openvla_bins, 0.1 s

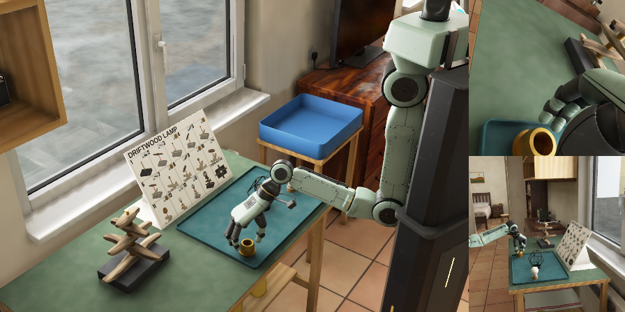R 43 278 1709, 0 85 53, -93 20 -31, 56, tips 20 19 149, 31 94 150, 8 94 150, -13 48 80. Base. Camera 1196, 0 -85 -53

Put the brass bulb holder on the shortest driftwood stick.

128 129 129 128 128 128 104 128 129 128 128 127 128 128 126 128 128 128 128 128 128 128
